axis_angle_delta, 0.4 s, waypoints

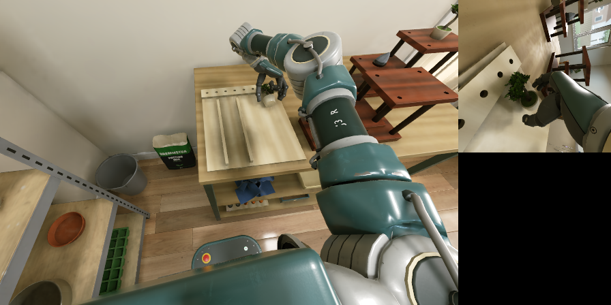R 606 -282 863, -51 4 -86, -8 -100 0, 69, tips 15 5 124, 24 89 126, 7 89 126, -10 40 66, -22 39 60. Base. Camera 122 -17 1302, 51 -11 -85, -20 -98 0

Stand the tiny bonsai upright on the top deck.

position: -0.1 0.0 -0.6; rotation: 0.97 -0.13 -0.23 0.2; thumb: 0.0 0.0 0.0; index: 0.0 0.0 0.0; middle: 0.0 0.0 0.0; ring: 0.0 0.0 0.0; little: 0.0 0.0 -0.1
base: 0.0 0.0 0.0
